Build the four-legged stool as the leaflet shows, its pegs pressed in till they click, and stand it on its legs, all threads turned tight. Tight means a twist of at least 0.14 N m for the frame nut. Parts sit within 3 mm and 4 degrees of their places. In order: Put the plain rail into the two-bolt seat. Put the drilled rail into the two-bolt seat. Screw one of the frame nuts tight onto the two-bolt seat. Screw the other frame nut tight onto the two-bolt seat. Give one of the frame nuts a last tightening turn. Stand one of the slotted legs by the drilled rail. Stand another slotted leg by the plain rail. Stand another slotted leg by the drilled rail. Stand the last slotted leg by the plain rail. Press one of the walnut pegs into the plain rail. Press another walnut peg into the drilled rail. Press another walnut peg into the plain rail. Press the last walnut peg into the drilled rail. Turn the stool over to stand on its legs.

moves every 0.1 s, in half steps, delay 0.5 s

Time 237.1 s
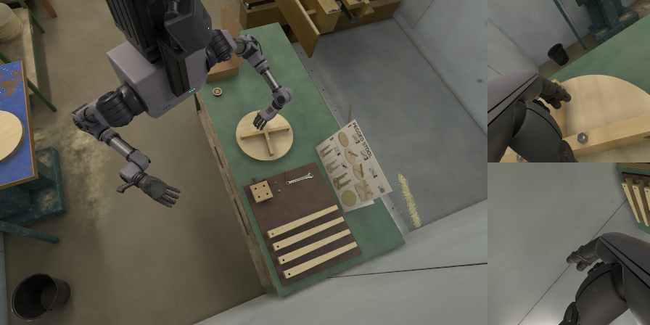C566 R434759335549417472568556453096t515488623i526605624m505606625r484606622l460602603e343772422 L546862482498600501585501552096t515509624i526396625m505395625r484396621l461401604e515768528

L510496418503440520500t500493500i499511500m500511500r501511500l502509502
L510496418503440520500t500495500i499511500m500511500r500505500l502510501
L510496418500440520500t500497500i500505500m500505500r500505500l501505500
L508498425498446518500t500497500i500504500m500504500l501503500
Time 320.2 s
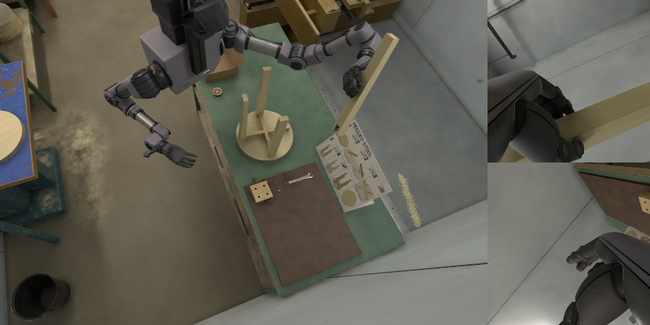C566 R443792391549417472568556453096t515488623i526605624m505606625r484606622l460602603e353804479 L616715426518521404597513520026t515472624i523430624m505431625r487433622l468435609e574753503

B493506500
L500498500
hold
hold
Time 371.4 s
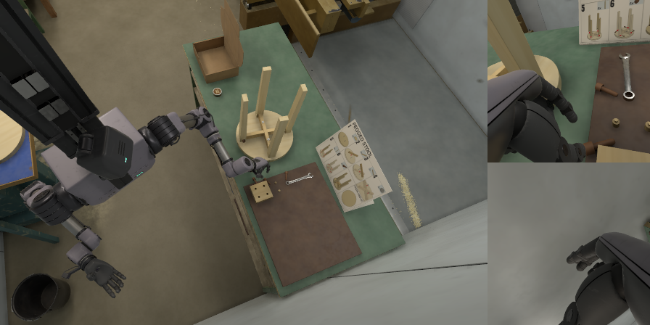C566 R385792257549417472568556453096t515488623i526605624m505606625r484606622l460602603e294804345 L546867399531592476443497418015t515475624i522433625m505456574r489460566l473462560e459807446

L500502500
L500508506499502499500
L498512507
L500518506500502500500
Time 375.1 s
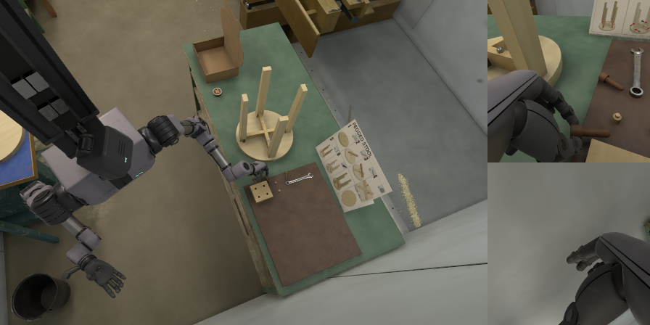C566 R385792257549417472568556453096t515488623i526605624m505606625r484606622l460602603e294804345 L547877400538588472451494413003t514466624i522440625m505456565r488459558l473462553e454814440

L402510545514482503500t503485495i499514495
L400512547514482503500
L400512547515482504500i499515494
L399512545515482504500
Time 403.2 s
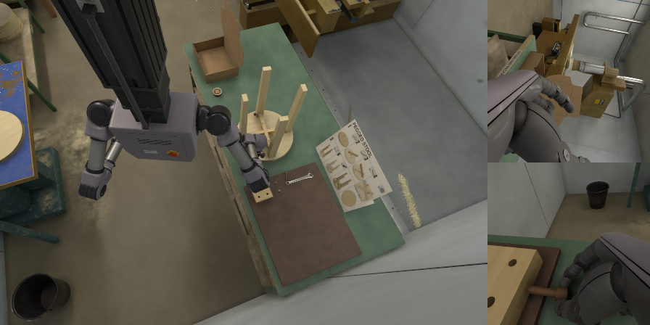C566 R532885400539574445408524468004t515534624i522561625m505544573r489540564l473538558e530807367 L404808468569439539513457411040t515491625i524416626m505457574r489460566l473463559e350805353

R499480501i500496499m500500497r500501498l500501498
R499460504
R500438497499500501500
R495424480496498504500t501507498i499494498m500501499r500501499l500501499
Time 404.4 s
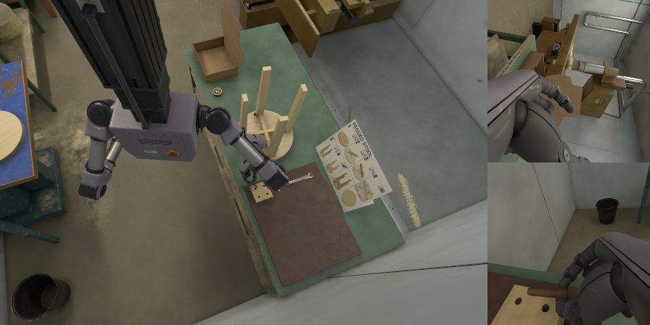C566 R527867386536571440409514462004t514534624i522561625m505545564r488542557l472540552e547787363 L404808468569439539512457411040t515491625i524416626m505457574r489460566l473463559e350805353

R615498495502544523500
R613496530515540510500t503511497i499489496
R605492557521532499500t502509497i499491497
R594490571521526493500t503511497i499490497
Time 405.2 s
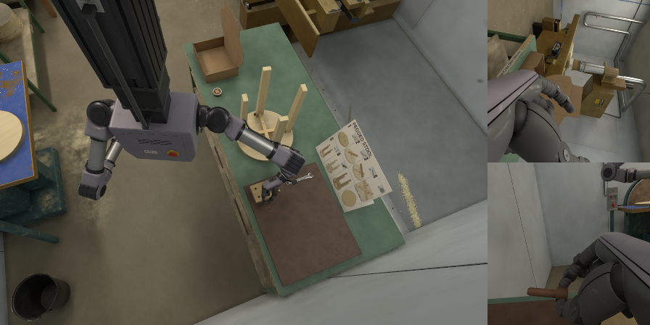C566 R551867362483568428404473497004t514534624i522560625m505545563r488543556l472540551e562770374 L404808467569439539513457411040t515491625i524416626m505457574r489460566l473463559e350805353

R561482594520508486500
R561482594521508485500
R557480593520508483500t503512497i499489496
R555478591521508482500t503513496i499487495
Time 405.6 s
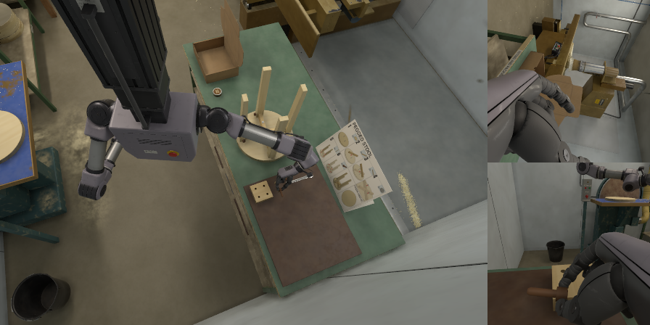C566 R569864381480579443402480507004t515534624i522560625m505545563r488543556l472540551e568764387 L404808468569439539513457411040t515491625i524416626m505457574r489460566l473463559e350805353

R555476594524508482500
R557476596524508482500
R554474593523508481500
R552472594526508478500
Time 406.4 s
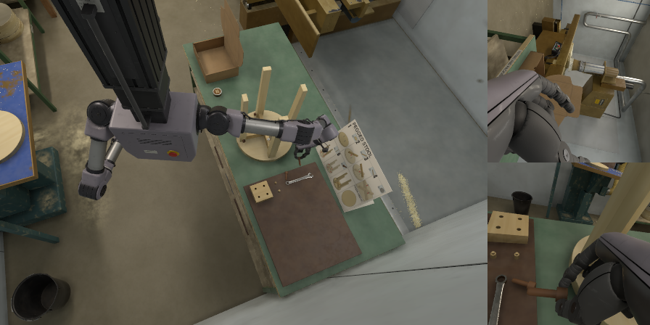C566 R595855424496596474401501516004t514534624i522560625m505545563r488543556l472540551e571757403 L404808468569439539513457411040t515491625i524416626m505457574r489460566l473463559e350805353

Rt503511496i499490496
Rt503507498i499494498
Rt503505499i499495499r500500501
Rm500500501l500500501
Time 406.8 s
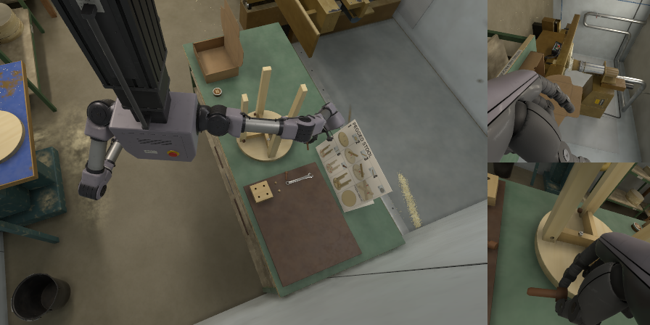C566 R606849444510599492403512523004t514534624i522560625m505545563r488543556l472540551e571755406 L404808468569439539513457411040t515491625i524416626m505457574r489460566l473463559e350805353

R499502501r500499502
Rm500500502l500499501
hold
R500500500
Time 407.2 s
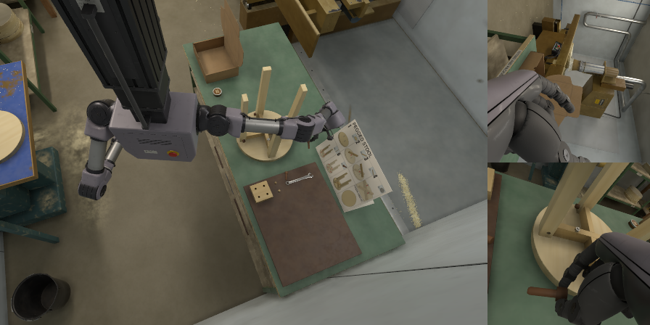C566 R607849444511599492404513524004t515534624i522561625m505545563r488543556l472540551e571755406 L404808468569439539513457411040t515491625i524416626m505457574r489460566l473463559e350805353

hold
hold
B499498503
B495493511
B489485522
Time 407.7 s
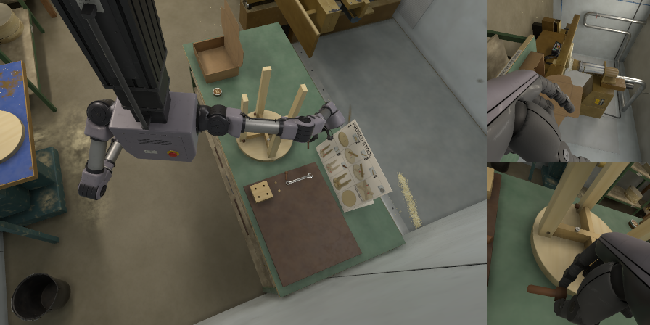C566 R607849445511599493404513524005t516533624i522561626m505545565r488542558l472539552e571756406 L404808468569439539513457411040t515491625i524416626m505457574r489460566l473463559e350805353

Rt500506498l500500501 B484477534
B480470543
B476463553
B472458560
B469453567
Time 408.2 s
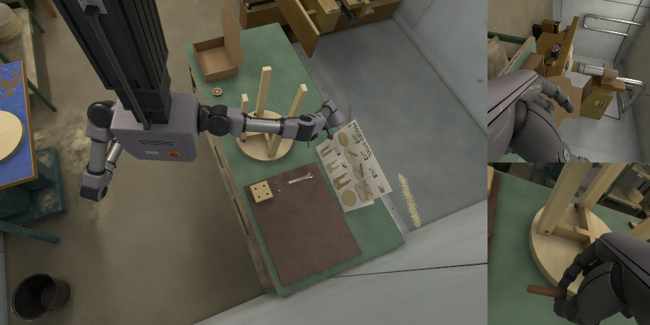C566 R607849448511599493403512522005t516533624i522561626m505545565r488542558l472539552e572756407 L404808466568439541515457411040t515491625i524416626m505457574r489460566l473463559e352805351

B468450572
B467448575
B467447576
B467447575
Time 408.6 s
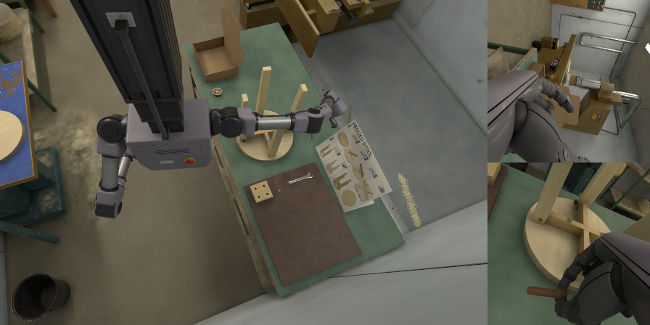C566 R613849463512599494401512507005t515533624i522561626m505545565r488542558l472539553e583756417 L409808452561439550527457414040t515491625i524416626m505457574r489460566l473463559e371805333

B467447575
B469451570
B472456564
B474460558
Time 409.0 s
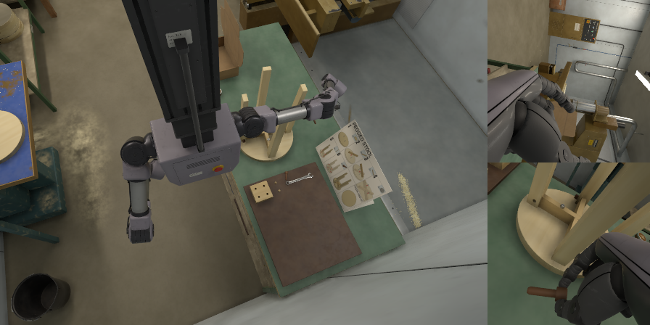C566 R617849487513599497402513485005t515533624i522561626m505545565r488542558l472539553e597756436 L421809431549439562546457422040t515491625i524416626m505457574r489460566l473463559e409804308

B477466550
B482473539
R496502501501500501500 B486480529
B491487519
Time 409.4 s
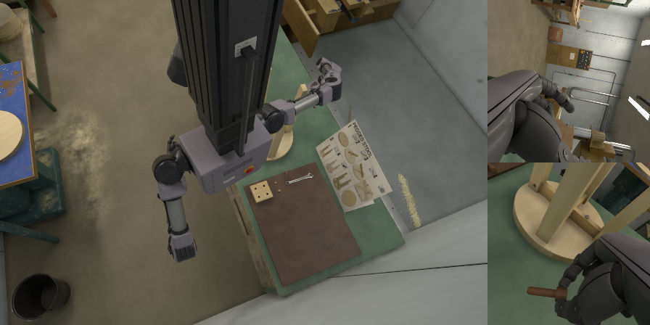C566 R615849513513599500408512464005t515533624i522561626m505545565r488542558l472539553e608756458 L437809415533439572562457434040t515491625i524416626m505457574r489460566l473463559e453804291

hold
hold
hold
hold
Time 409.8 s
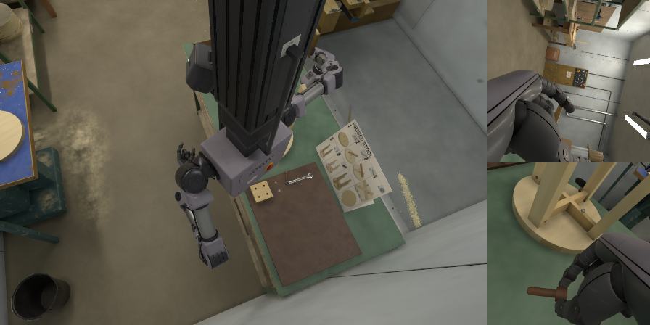C566 R611849529513599502414512451005t515533624i522561626m505545565r488542558l472539553e612756475 L449808406523439576571457444040t515491625i524416626m505457574r489460566l473463559e485804286

hold
hold
R466520474487516501500
R433542448475532502500
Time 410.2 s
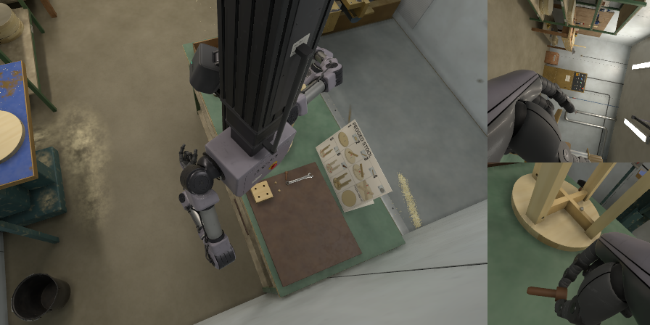C566 R610849531513599503415512449005t515533624i522561626m505545565r488542558l472539553e612756479 L450808405521439576572457445040t515491625i524416626m505457574r489460566l473463559e492805286

R420550435472536502500i499493498
R423546435473536504500t501507498i499492497m500500499r500500499l500500499
R426544435473538504500t502509498i499490496r500501499l500501499
R427546434473536504500t502511497i499489496m500500498l500501498
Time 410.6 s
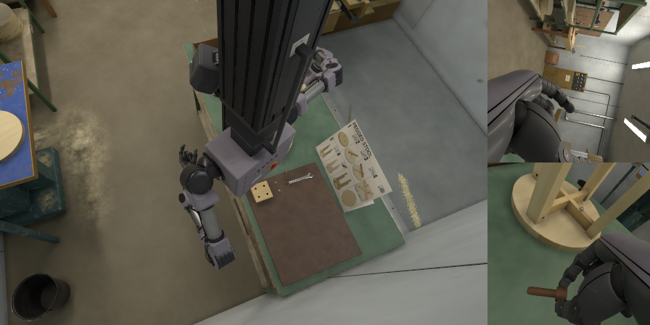C566 R609849531513599501414512450005t515533624i522561626m505545565r488542558l472539553e612756479 L450808405521439576572457445040t515491625i524416626m505457574r489460566l473463559e492805286

R435550433473532504500t502512497i499489496r500501499
R446552436474526505500t502511497i499490497
R472548451484514504500t502506498i499495498
R493540467493506501500
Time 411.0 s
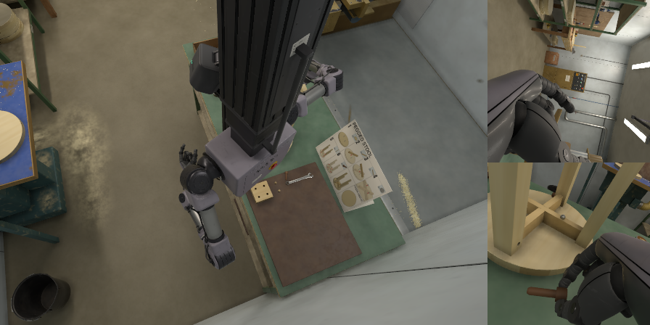C566 R592860516508597477403502475004t515533624i522560625m505545565r488542557l472539552e614761476 L450808405521439576572457445040t515491625i524416626m505457574r489460566l473463559e492805286

R503522486m500500501r500499501l500500501
Rt502506499
Rm500500502l500499501
R500500500
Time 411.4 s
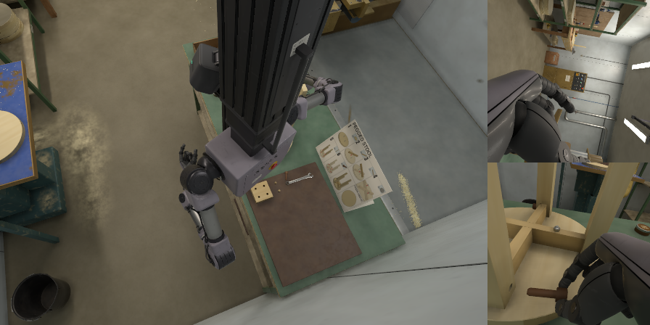C566 R578871500498591458400496496004t514534624i522560625m505545563r488543556l472540551e616773468 L450808405521439576572457445040t515491625i524416626m505457574r489460566l473463559e492805286

hold
hold
hold
hold
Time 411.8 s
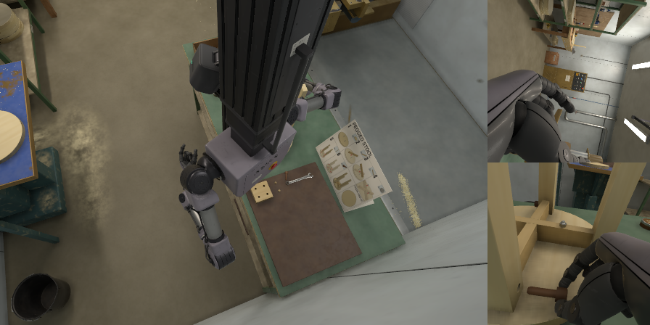C566 R578875498498590456400496498005t515533624i522560625m505545564r488542557l472540552e616779465 L450808405521439576572457445040t515491625i524416626m505457574r489460566l473463559e492805286

hold
R502498493501498501500
R502498487
R503498489
R502498493
R502500493
R502500493
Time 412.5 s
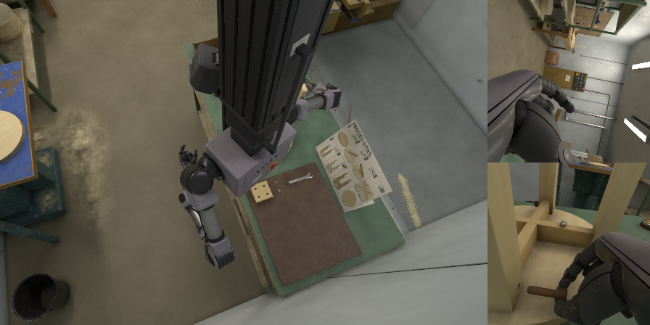C566 R578875497498590456400496498005t515533624i522560625m505545565r488542557l472539552e616779465 L450808405521439576572457445040t515491625i524416626m505457574r489460566l473463559e492805286

R503500492500498500500
R503500492
hold
hold
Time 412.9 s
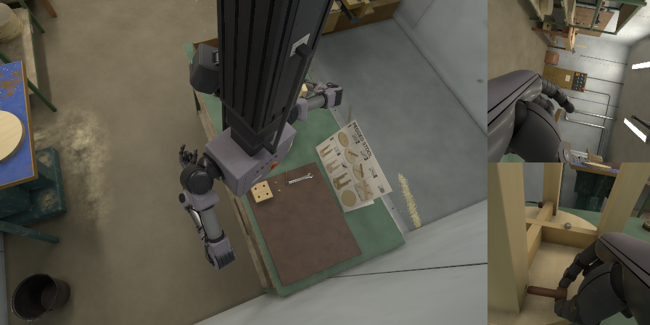C566 R579874495498590457400496497005t515533624i522560625m505545565r488542557l472539552e617776465 L450808405521439576572457445040t515491625i524416626m505457574r489460566l473463559e492805286

hold
hold
hold
R501500496
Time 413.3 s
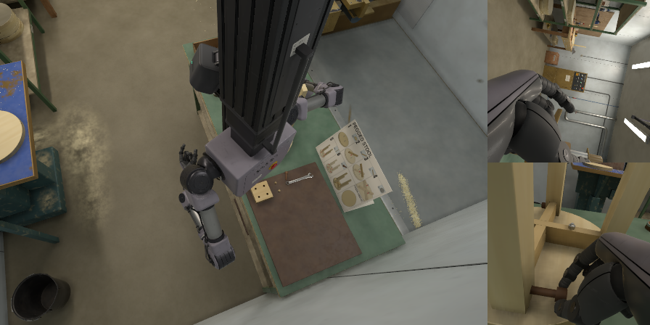C566 R579874493498590457400496496005t515533625i522560625m505545565r488542557l472539552e618774465 L450808405521439576572457445040t515491625i524416626m505457574r489460566l473463559e492805286

R502500490503500500500
R502500490
R503500492
hold
R500500497
hold
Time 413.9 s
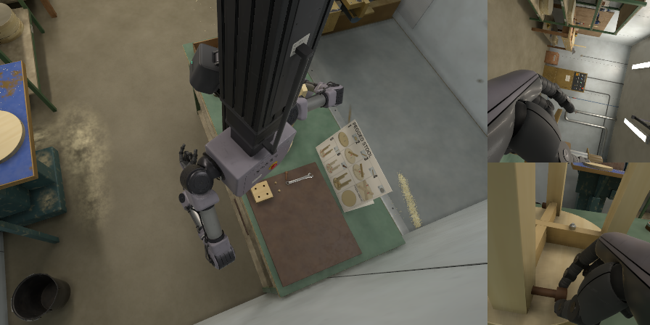C566 R579874493498590457400496496005t515533625i522560625m505545565r488542557l472539552e618774465 L450808405521439576572457445040t515491625i524416626m505457574r489460566l473463559e492805286

hold
Rt501505499i500496499
R501500496t500502500i500499500
R500498497t500499500i500501500
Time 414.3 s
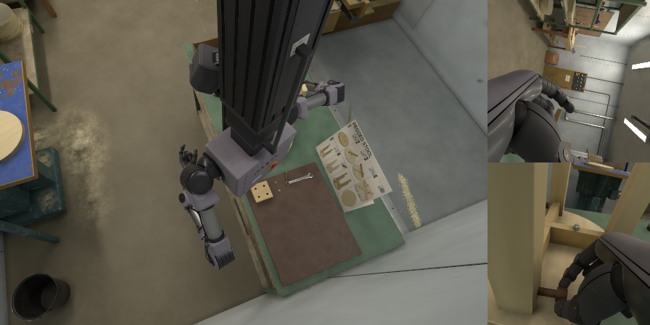C566 R580874491498591458400496496005t515533624i522560625m505545565r488542557l472539552e618771466 L450808405521439576572457445040t515491625i524416626m505457574r489460566l473463559e492805286

R500496500
R500496506t501499500i500501500
R498494510t500499500i500501500
R496490515t500497500i500503500
R495486527499504499500t500492500i501507500m500499503r500499503l500499502
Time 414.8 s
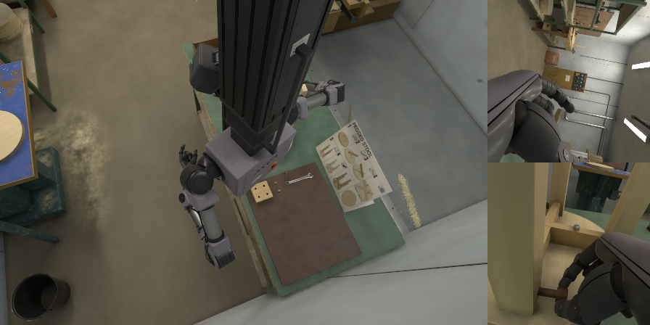C566 R580874491498591458400496496005t514533625i522561625m505545565r488542557l472539552e619771466 L450808405521439576572457445040t515491625i524416626m505457574r489460566l473463559e492805286

R501470552493520490500t500489500i501510501m500499505r500499505l500499504
R507456576489536483500t500488500i501512501m500500506r500499505l500498505
R511446592488546479500t500489499i501512500m500500505r500499505l500499505
R514442592485550476500t500489500i501512500m500500504r500499504
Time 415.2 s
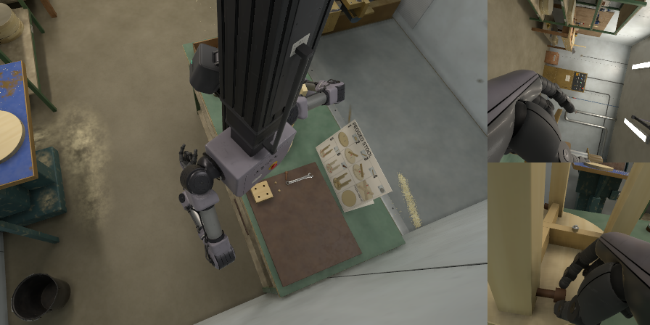C566 R580873492498591458400496496007t515532625i522562625m505545565r488542557l472539552e618770466 L450808405521439576572457445040t515491625i524416626m505457574r489460566l473463559e492805286

R514440589488552476500t500489500i501512500l500500502
R514444584489550477500t500488500i501511500
R509468550493530487500t500488500i501511500r500500501
R501490516t500488500i501511500
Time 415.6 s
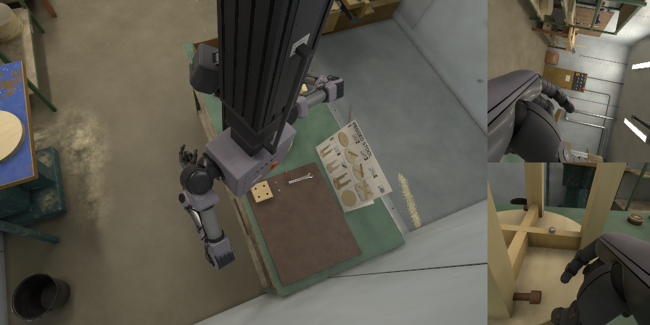C566 R580867503498589454401503510022t515521625i523572626m505544570r489541562l473538556e616767471 L450808405521439576572457445040t515491625i524416626m505457574r489460566l473463559e492805286

Rt500490500i501510500
Ri500505500
Ri500500499 B500501499
B501506491
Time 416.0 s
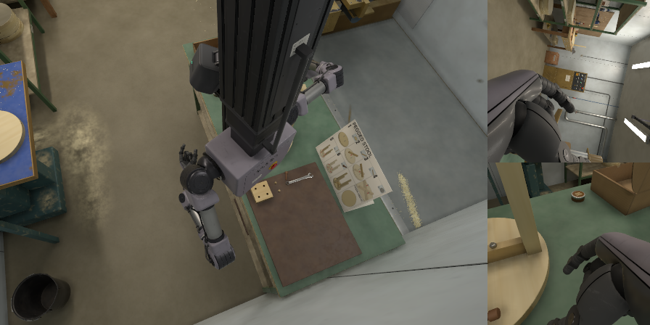C566 R583854522494584447414523546043t515507625i524588626m505544574r489540565l473537559e613757478 L450808405521439576572457445040t515491625i524416626m505457574r489460566l473463559e492805286

B503514476
Ri500501500 B506523460
B507532447
B508537439
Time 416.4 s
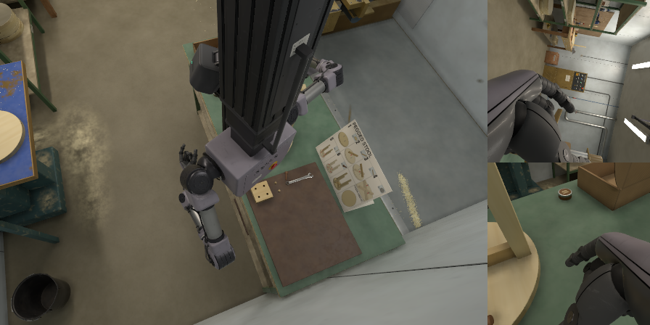C566 R583852524493584446416525549063t515494625i525601626m505544574r489540566l473537559e613756478 L450808405521439576572457445040t515491625i524416626m505457574r489460566l473463559e492805286

B509539435
B510540433
B509537438
B508531447
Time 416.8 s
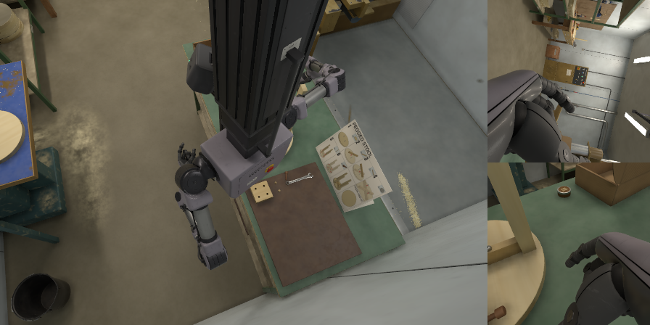C566 R588852517489584447420524555063t515493624i525599625m505544574r489540566l473537559e614756468 L448808407526438574568457441040t515491625i524416626m505457574r489460566l473463559e481805285

B506524460
B503515475
B501505491
hold
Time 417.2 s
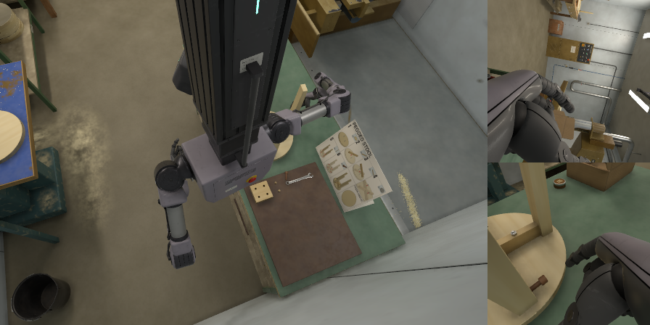C566 R599853491479584450432524570063t515493625i525599626m505544574r489540566l473537559e616756439 L440808411540438568555457428040t515491625i524416626m505457574r489460566l473463559e449805285

hold
hold
hold
hold
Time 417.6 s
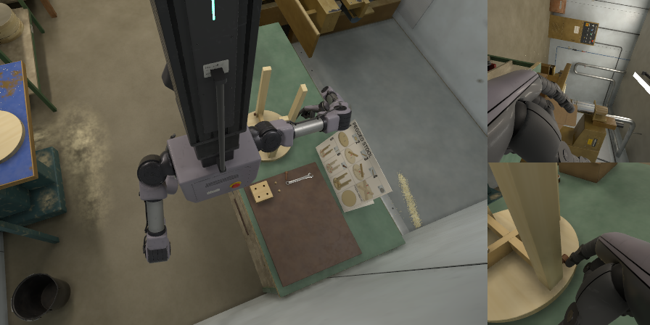C566 R603853475473584453442524578063t515493625i525599626m505544574r489540566l473537559e613756421 L434808416549439562545457422040t515491625i524416626m505457574r489460566l473463559e428805289

R499502501501502501500
R494518508503516509500
R488536517505530517500
R484546521507536521500
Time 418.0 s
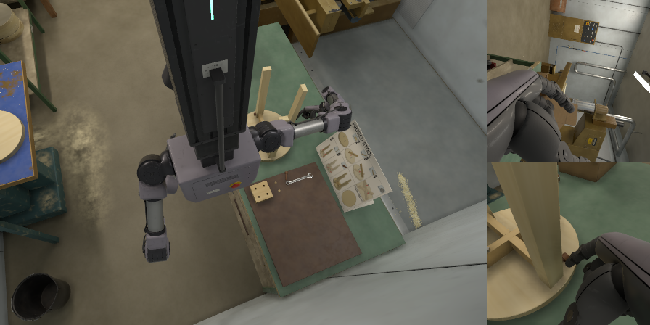C566 R604852474473584453442524578063t515493625i525599626m505544574r489540566l473537559e613756421 L435808416549439562545457422040t515491625i524416626m505457574r489460566l473463559e428805290

R484548524505536523500
R485550525504536521500
R484550524504536521500
R480548519503532520500
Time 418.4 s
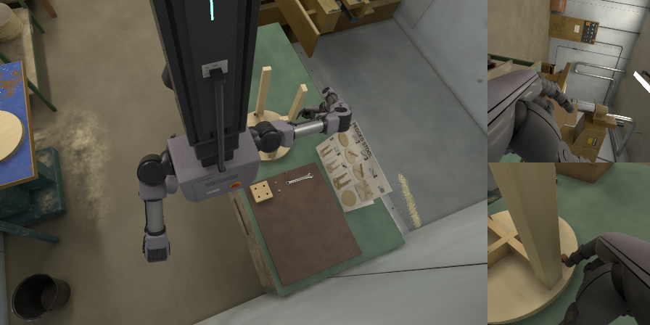C566 R603854475469584455445522581063t515493625i525599626m505544574r489540566l473537559e613759419 L435808416549439562545457422040t515491625i524416626m505457574r489460566l473463559e427805290

R476540512503526514500
R474526505501514507500
R473514495
R472510494
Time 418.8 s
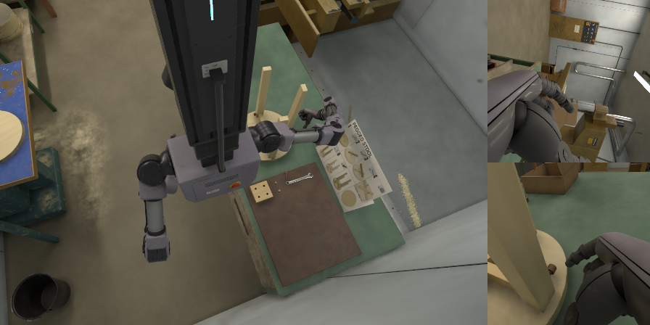C566 R599864481445578470466512593063t515493625i525599626m505544574r489540566l473537559e609778414 L435808416549439562545457422040t515491625i524416626m505457574r489460566l473463559e427805290

R472510494
R470508492
R473506493
R485504496
